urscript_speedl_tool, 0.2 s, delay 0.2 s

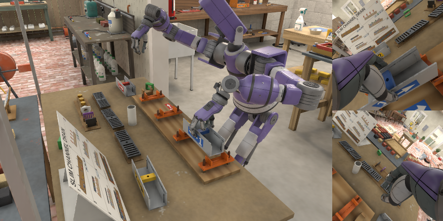R -142 411 1461, 0 100 0, -75 0 -66, 14, tips 15 32 124, 24 62 125, 7 61 125, -10 40 66. L 148 602 940, 1 100 0, 91 -1 42, 61, tips 16 -9 125, 23 -84 125, 6 -84 125, -10 -43 56. Base. Camera 728, 0 47 88, 100 0 0

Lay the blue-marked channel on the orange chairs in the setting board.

speedl(in_tool([0.000, 0.000, 0.000, 0.00, 0.00, 0.00]), a=5) # right
rq_move(217) # right
set_thumb([0.000, 0.000, 0.000]) # right
set_index([0.000, 0.000, 0.000]) # right
set_middle([0.000, 0.000, 0.000]) # right
set_ring([0.000, 0.000, 0.000]) # right
speedl(in_tool([0.000, 0.001, 0.054, 0.00, 0.00, 0.00]), a=5) # left
rq_move(133) # left
set_thumb([0.000, 0.000, 0.000]) # left
set_index([0.000, 0.000, 0.000]) # left
set_middle([0.000, 0.000, 0.000]) # left
set_ring([0.000, 0.000, 0.000]) # left
set_base([0.000, 0.000, 0.00])
